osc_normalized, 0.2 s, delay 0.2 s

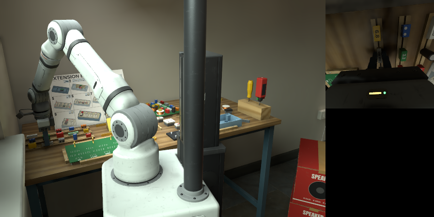R 413 -459 24, -1 1 -100, 22 -98 -1, 15. Base. Camera 142 766 544, -21 -93 -31, -97 23 -2

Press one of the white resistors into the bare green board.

[0.001, 0.000, 0.042, 0.000, 0.000, 0.000, 1.00, 0.000, 0.000, 0.000]
